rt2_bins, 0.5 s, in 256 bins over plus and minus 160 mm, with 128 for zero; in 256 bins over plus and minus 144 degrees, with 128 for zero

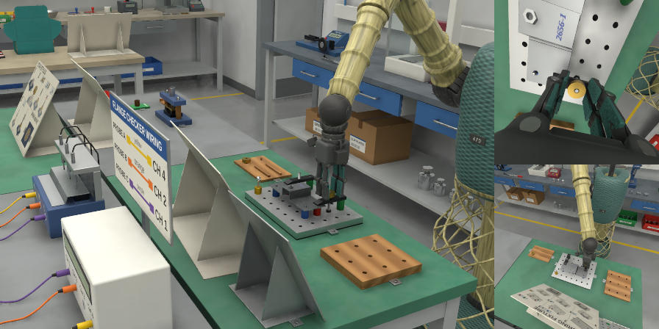R 775 -24 91, 0 1 -100, -100 7 0, 36. Camera 1745 1141 753, -48 -80 -37, -86 51 1

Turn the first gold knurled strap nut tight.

0 127 129 125 128 128 165 173
